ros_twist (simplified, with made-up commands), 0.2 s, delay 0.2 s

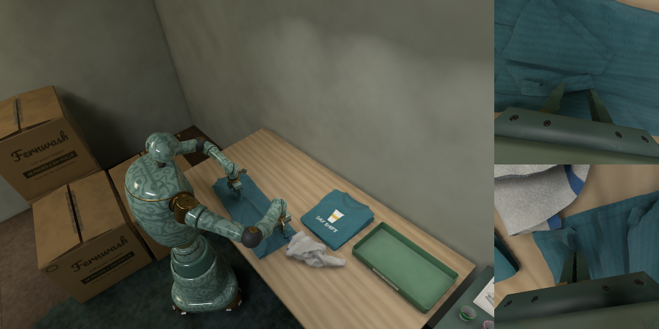R 471 -349 39, -1 0 -100, -100 6 1, 3. L 409 30 53, 0 1 -100, -5 -100 -1, 45. Base. Camera -13 -1184 1428, 30 68 -67, 85 -51 -14

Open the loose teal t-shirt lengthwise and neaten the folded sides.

right_twist: {linear: {x: -0.008, y: -0.005, z: -0.026}, angular: {x: -0.02, y: -0.37, z: 0.00}}
right_gripper: {position: 0.005}
left_twist: {linear: {x: 0.000, y: 0.000, z: 0.000}, angular: {x: 0.00, y: 0.00, z: 0.00}}
left_gripper: {position: 0.045}
cmd_vel: {linear: {x: 0.000, y: 0.000}, angular: {z: 0.00}}
